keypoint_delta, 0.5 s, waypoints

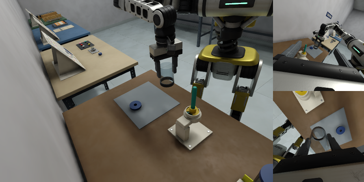R 69 348 545, 0 100 0, -96 0 -29, 57. L 393 160 360, -91 7 40, 39 -13 91, 110. Base. Camera 545, -9 61 79, 99 15 0

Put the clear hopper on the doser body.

R540395409471499530532500472 L500500500
